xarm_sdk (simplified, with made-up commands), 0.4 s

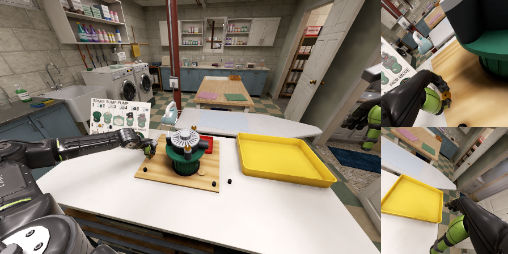R 578 -238 1209, -1 0 -100, 100 -4 -1, 96, tips 15 -12 123, 21 106 124, 4 106 125, -13 107 122, -28 104 102. L 441 468 913, -2 0 -100, -96 -29 1, 17, tips 15 -31 124, 23 -63 125, 6 -65 125, -10 -41 57, -22 -42 51. Base. Camera 102 43 1424, 74 39 -55, 47 -88 0
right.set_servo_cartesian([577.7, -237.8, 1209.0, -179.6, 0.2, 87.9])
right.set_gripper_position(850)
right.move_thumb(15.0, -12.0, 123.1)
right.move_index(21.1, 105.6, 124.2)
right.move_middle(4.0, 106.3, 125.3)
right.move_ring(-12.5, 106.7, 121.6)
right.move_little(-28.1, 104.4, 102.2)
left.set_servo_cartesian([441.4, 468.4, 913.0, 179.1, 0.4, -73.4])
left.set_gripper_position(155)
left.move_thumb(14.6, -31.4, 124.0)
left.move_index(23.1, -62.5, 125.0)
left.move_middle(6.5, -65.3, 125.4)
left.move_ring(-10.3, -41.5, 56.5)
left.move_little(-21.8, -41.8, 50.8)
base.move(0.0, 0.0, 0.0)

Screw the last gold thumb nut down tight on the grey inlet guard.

right.set_servo_cartesian([577.7, -238.0, 1209.0, -179.6, 0.1, 87.9])
left.set_servo_cartesian([443.0, 466.6, 953.8, 179.0, 0.5, -55.3])
left.set_gripper_position(19)
left.move_thumb(14.6, -43.5, 120.6)
left.move_index(22.3, -57.7, 123.7)
left.move_middle(6.3, -58.0, 122.9)
left.move_ring(-10.4, -42.4, 56.1)
left.move_little(-21.2, -41.4, 51.4)
base.move(0.1, 0.0, 0.0)
